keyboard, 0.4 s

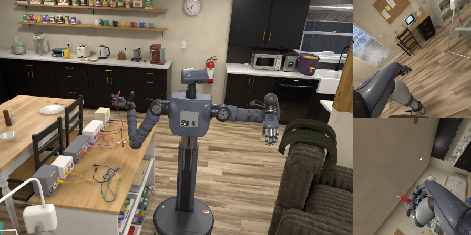R -399 687 1816, 15 -50 -86, -96 -28 -1, 0, tips 18 36 106, 19 53 108, 7 45 65, -10 42 58, -22 41 53. L 531 725 1344, 0 100 0, 11 0 99, 96, tips 15 12 123, 21 -106 124, 4 -106 125, -13 -107 122, -28 -104 102. Base. Camera 1198, 2 42 91, 100 -4 0

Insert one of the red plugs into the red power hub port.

R> a50 f87 w1 i10 e14 l18
